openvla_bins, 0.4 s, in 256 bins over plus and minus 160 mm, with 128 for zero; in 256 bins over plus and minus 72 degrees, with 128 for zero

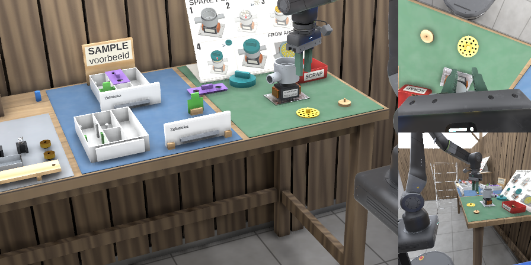R 317 -191 1981, 5 89 44, -72 34 -60, 30. Base. Camera 850, -5 -90 -44

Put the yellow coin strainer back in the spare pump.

139 183 131 128 124 127 69 128 128 128
